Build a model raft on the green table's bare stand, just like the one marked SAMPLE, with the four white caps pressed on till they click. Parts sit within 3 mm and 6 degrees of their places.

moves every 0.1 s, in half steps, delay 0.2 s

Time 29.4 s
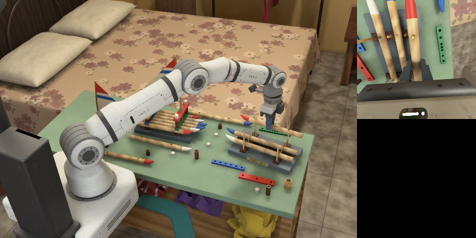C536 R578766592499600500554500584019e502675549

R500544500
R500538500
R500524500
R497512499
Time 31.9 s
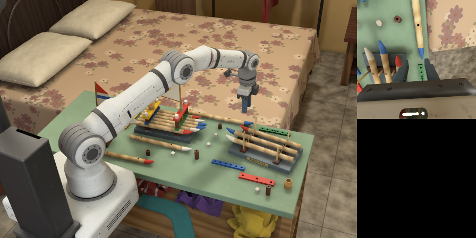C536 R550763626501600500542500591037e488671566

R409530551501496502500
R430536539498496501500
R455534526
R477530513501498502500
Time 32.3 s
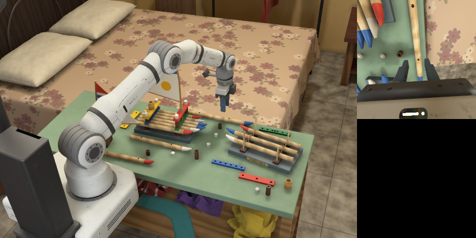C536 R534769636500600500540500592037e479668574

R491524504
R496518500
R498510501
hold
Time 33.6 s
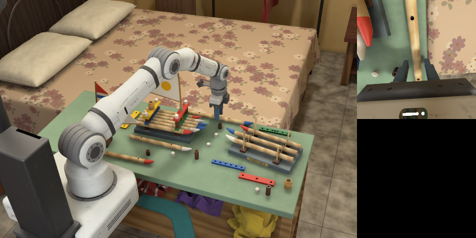C536 R531783638500600500539500592037e480677577

hold
R500498500500500500463
hold
R499500498
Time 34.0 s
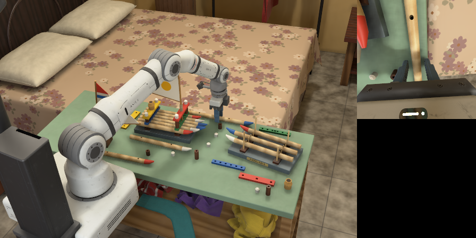C536 R531784638500600500539500592037e480677577

hold
hold
hold
hold
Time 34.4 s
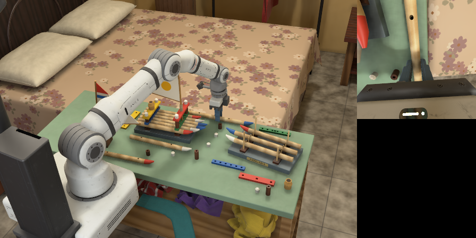C536 R531784638500600500539500592019e480677577

hold
R500472500500510500500
R503442496500524500500
R507418488500546500500
R515412475500566500500
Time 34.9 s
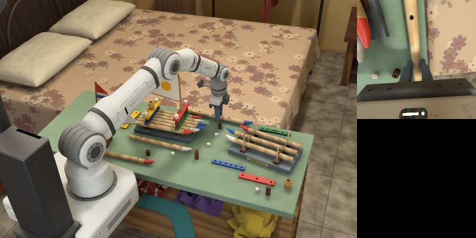C536 R531778638500600500546500589019e479673576

R521418466500576500500
R524430458501578502500
R528442456501578502500
R529450453500576500500
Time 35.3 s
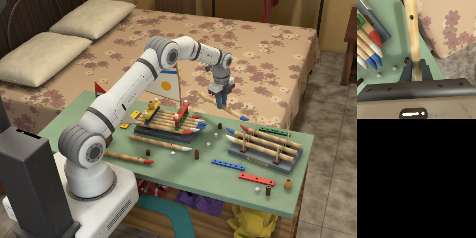C536 R536759630500600501589500546019e479660570

R530456451498576501500
R532460450498578501500
R533468447500578500500
R533472447500578500500
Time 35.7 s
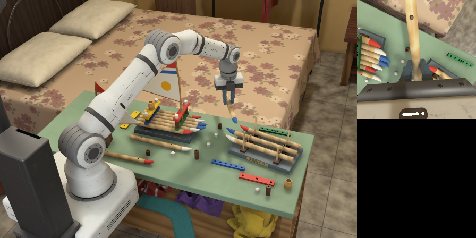C536 R542751620500600500600500496019e481653563

R533474447500576500500
R535480446500576500500
R534486445500578500500
R535492442498578501500
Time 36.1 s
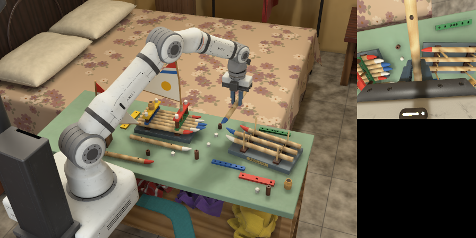C536 R549746609500600500582500442019e483648556

R535498442498576501500
R536506441500576500500
R537514438500578500500
R537522438500578500500
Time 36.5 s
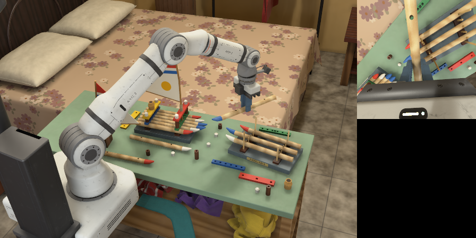C536 R558746595500600499529499404019e487647550

R535536444500578500500
R531550448500576500500
R523558460500566500500
R517558474502554499500
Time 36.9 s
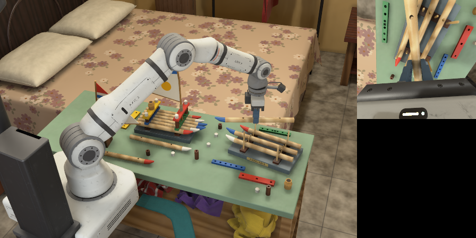C536 R564753584499600499478499402019e493651544

R509546487500538500500
R504532494500524500500
R501520497500514500500
R499514498500508500500
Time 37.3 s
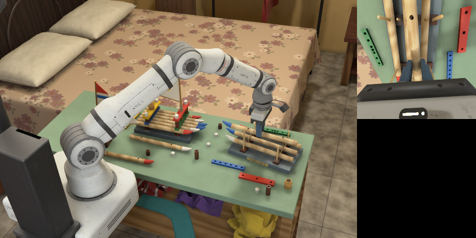C536 R567763580499600500450499414019e497656544

R500508500500504500500
R500502500500502500500
hold
hold
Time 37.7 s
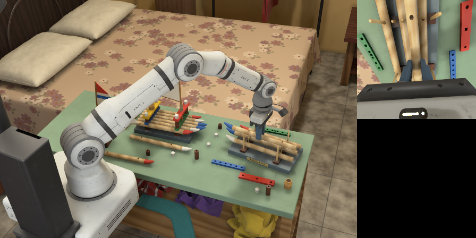C536 R567766580499600500446499416019e498658544

hold
R500508500
R499514498
R499514498
R500512500
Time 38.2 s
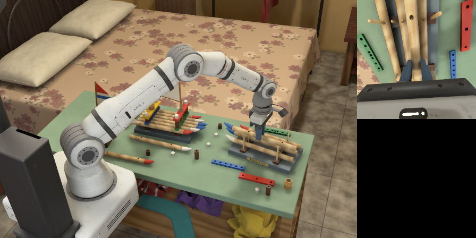C536 R567767580499600500446499416019e498658544

R500512500
R500512500
R499512498
R497510499
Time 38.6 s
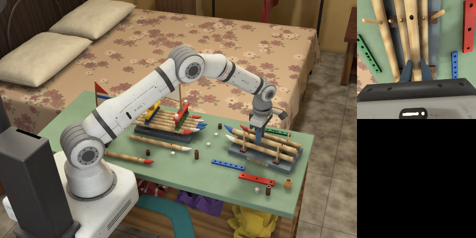C536 R567770580498600500446499416019e499660544

R500508500
R500508500
hold
hold
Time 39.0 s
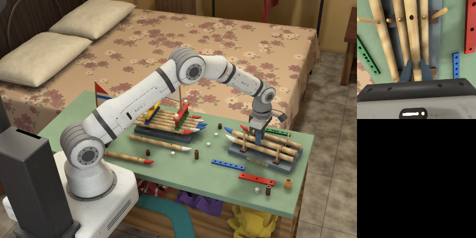C536 R567772580498600500446499416019e499661545

hold
hold
R500500500502500499510
R500500500502500499507
hold
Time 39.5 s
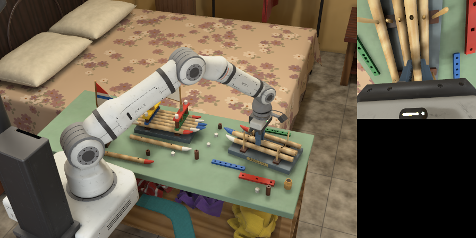C536 R567772580499600500446499416019e499661545

hold
hold
hold
hold
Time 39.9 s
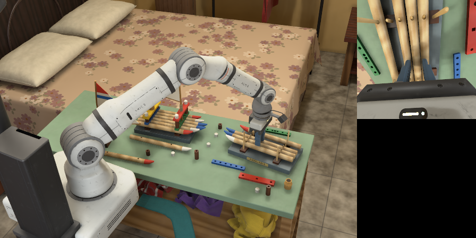C536 R567772580499600500446500416026e499661544

hold
R500472500
R496440500500500500511
R479410499500498500500
R459400497500496500500
R426420497500496500500
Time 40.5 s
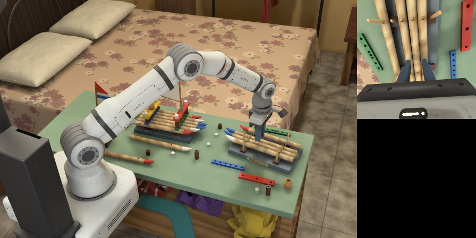C536 R565761580499600500446500416034e495653543

R396452495500496500500
R381488496500494500500
R378512495498494501500
R377528498498494501500
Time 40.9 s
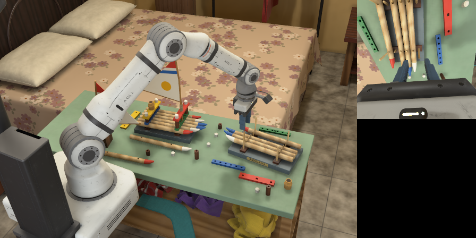C536 R545750579500600501450501414037e482634541

R378532504500494500500
R380532512500494500500
R381532518
R382532526501496502500
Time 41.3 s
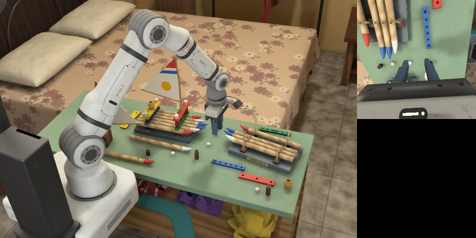C536 R515757580500600500454500411037e471627543

R385532532501494502500
R385532538500494500500
R386532544500494500500
R390534547
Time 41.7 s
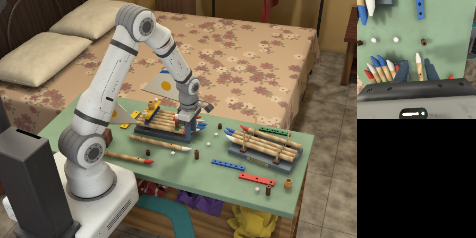C536 R490764587501600500457500410037e461625551

R396534546501496502500
R412530539501496502500
R432526530
R456520519501498502500
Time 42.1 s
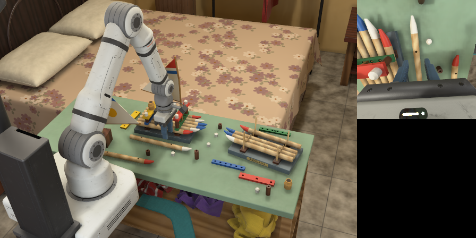C536 R469771596501600500460500408037e451628561

R475516512
R486512507
R493508503
hold
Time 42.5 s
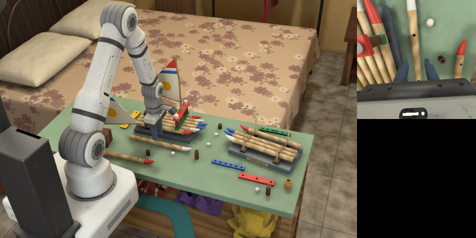C536 R464775599500600500461500408037e448630566

R500500500
hold
hold
R502516499
R503530496
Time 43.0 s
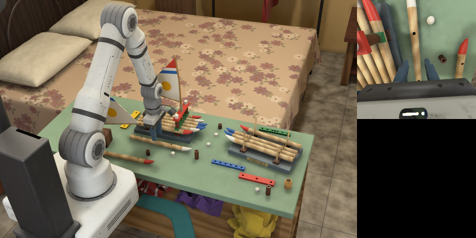C536 R464775599500600500461500408037e448631566

R503536496
R502532499
R500524500
R500514500
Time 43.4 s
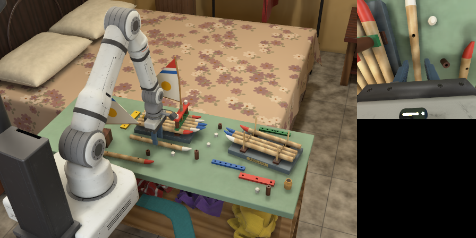C536 R464782599500600500461500408037e450636570

R500506500
hold
R500500500500500500463
hold
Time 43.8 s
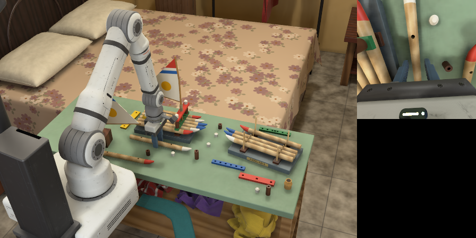C536 R464784599500600500461500408037e451637572

hold
hold
hold
hold
hold
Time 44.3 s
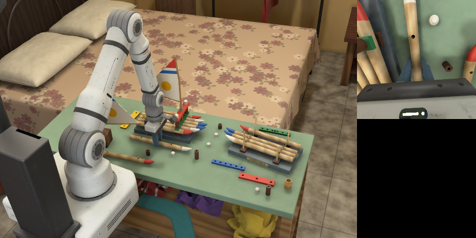C536 R464784599500600500461500408019e451637572

hold
R502478499500498500500
R505456497500494500500
R526444490500478500500
R551446483500458500500
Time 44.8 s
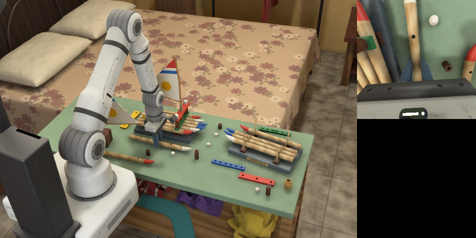C536 R465779599500600500463500407019e450634569

R575452476500440500500
R589458474498430501500
R595462477498424501500
R596466484499424498500
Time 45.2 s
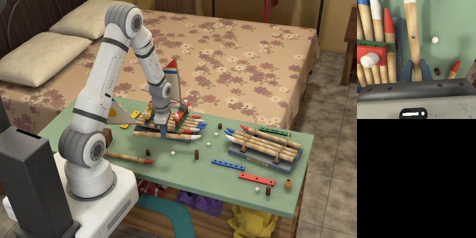C536 R479769594499600500503500400019e456628558

R596470488499424498500
R597470490497422499500
R599470494498422501500
R598468496500424500500
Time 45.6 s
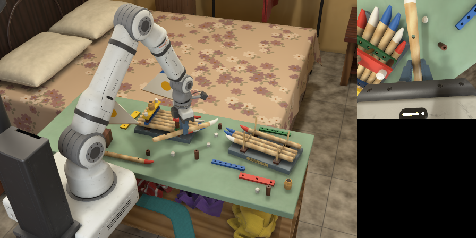C536 R498763591499600500551500414019e464628552

R598470496499424498500
R598470496499424498500
R598472498497424499500
R598472496497424499500
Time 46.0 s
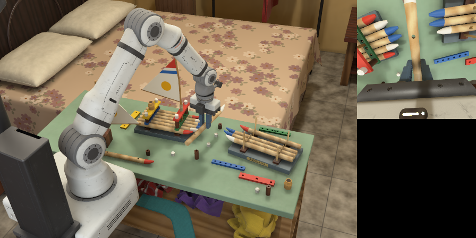C536 R519756590499600498589501455019e472631549

R598476496499422498500
R599482494500422500500
R600496491500424500500
R599510489502424499500
